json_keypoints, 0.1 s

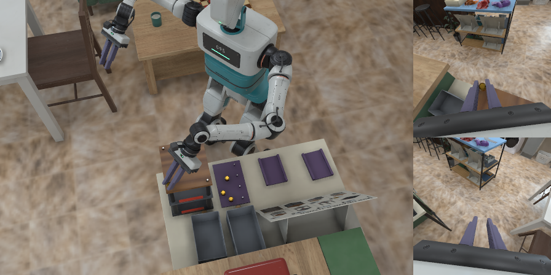R 473 -406 324, 64 -6 -77, -9 -100 0, 28. L 725 206 295, 63 -11 -76, -18 -98 0, 20. Base. Camera 1153 812 1819, -38 -35 -85, -64 77 -3
{"right": {"points": [396.4, -398.8, 415.6, 475.3, -382.1, 323.6, 470.9, -429.6, 323.7]}, "left": {"points": [648.4, 219.6, 386.9, 720.9, 186.5, 295.0, 728.1, 225.5, 295.2]}, "base": [0.0, 0.0, 0.000]}

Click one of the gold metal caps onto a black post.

{"right": {"points": [396.3, -398.8, 415.7, 475.2, -382.1, 323.7, 470.9, -429.6, 323.7]}, "left": {"points": [647.4, 219.7, 383.9, 721.7, 196.2, 292.1, 725.3, 215.8, 292.2]}, "base": [-0.2, 0.0, 0.000]}
